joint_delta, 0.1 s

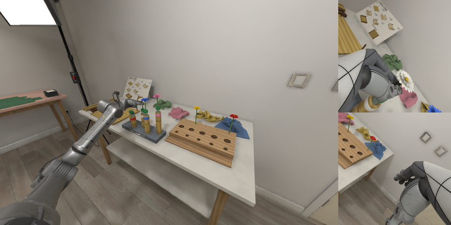R joints 13 106 31 111 -76 91 -148, 412 -381 371, 0 0 -100, 100 0 0, 104, tips 9 -10 133, 25 112 135, 7 113 135, -11 113 131. L joints 26 55 2 99 53 -47 94, 757 474 222, 64 -73 -23, -72 -68 13, 0, tips 17 -41 135, 18 -56 136, 7 -48 71, -11 -46 62. Torso joints 613. Base. Head 21 27. Camera 139 33 522, 83 32 -45, 36 -93 0

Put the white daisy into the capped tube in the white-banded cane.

L499501501501501500500500t500498499i500501500m500500500r500500500 B500500500
